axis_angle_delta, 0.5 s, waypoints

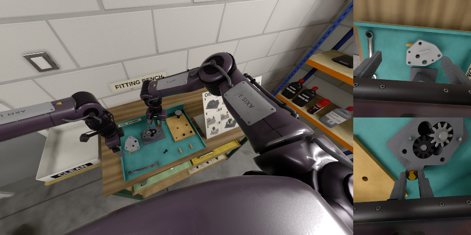R 556 -34 877, 0 0 -100, 42 91 0, 20. L 455 177 929, 0 -1 -100, 99 11 0, 110. Base. Camera 129 -20 1485, 58 -18 -79, -29 -96 0

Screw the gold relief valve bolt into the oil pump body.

right position: 0.0 0.1 0.0; rotation: 0.00 0.00 1.00 60.4
left position: 0.0 0.0 0.0; rotation: 0.72 0.68 -0.13 0.4
base: 0.0 0.0 0.0
